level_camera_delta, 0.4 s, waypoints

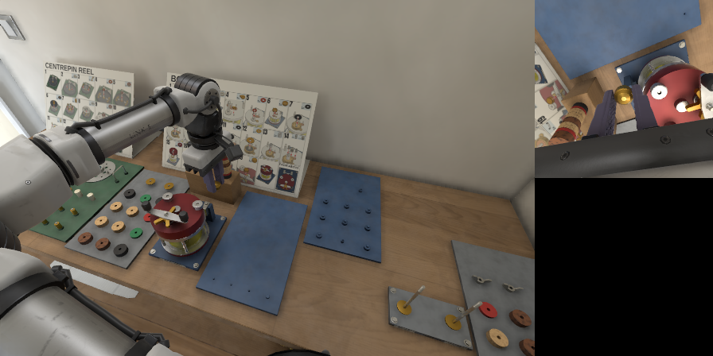R -125 428 442, 1 100 0, -46 1 -89, 23. Base. Head 18 43. Camera 602, 0 68 73, 100 0 0

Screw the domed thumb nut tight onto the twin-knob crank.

R462477471500439500477 E499500
